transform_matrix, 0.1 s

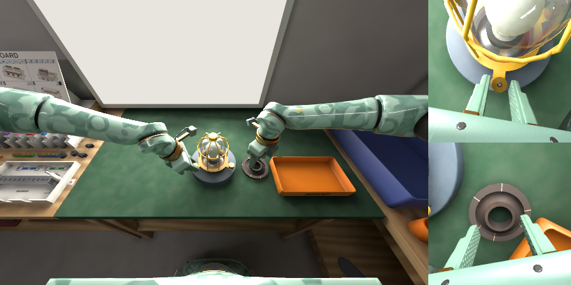R 478 -171 60, 1 -1 -100, 65 -76 1, 60. L 449 75 69, 18 -38 -91, -90 -43 0, 29. Base. Head 0 49. Camera 162 0 526, 66 0 -75, 0 -100 0
right matrix: 0.764 0.645 0.007 0.478 0.645 -0.764 -0.011 -0.171 -0.002 0.013 -1.000 0.060; gripper: 0.060
left matrix: 0.386 -0.905 0.180 0.449 -0.820 -0.426 -0.384 0.075 0.424 0.000 -0.906 0.069; gripper: 0.029
base: 0.000 0.000 0.000
head: -0.001 0.851

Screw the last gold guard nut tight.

right matrix: 0.764 0.645 0.007 0.478 0.645 -0.764 -0.012 -0.170 -0.002 0.013 -1.000 0.060
left matrix: 0.653 -0.688 0.315 0.449 -0.624 -0.725 -0.290 0.074 0.428 -0.007 -0.904 0.068
